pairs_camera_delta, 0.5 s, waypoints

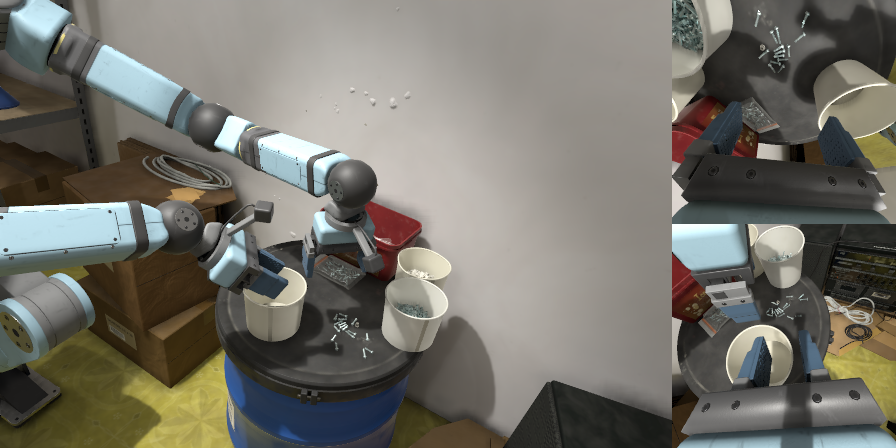R -101 87 687, 73 48 49, 22 52 -83, 36. L 0 71 772, -15 77 62, -95 6 -30, 94. Camera 1081, 10 -85 -51

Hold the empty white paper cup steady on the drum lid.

R: position x=+4 y=+3 z=+4 rotation rx=+0.3 ry=-0.1 rz=-0.8 | L: position x=+6 y=+7 z=-4 rotation rx=-0.2 ry=+0.2 rz=-0.4
